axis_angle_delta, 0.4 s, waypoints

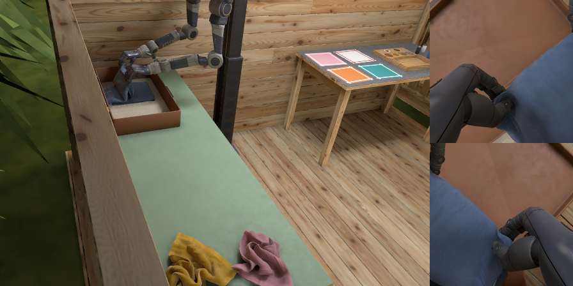R 585 -103 154, 61 12 -79, 74 26 61, 0, tips 23 48 119, 21 65 127, 5 58 126, -12 46 119, -28 52 109. L 583 81 155, 61 -9 -79, -77 15 -62, 0, tips 23 -46 121, 21 -62 127, 6 -56 126, -13 -48 122, -27 -51 109. Base. Camera 923 2134 1165, -34 -74 -58, -93 36 9

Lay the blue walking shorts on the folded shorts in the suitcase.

right position: -9.0 -0.3 -7.3; rotation: -0.02 1.00 -0.01 23.5; thumb: -0.1 3.0 -1.9; index: -0.1 -3.3 -1.5; middle: 0.0 -1.6 -0.8; ring: 0.0 0.0 0.0; little: 0.0 0.0 0.0
left position: -8.9 -0.3 -7.3; rotation: -0.03 1.00 -0.02 23.8; thumb: -0.1 -3.4 -2.2; index: -0.2 3.4 -1.6; middle: -0.1 1.5 -0.8; ring: 0.0 0.0 0.0; little: 0.0 0.0 0.0
base: 0.0 0.0 0.0
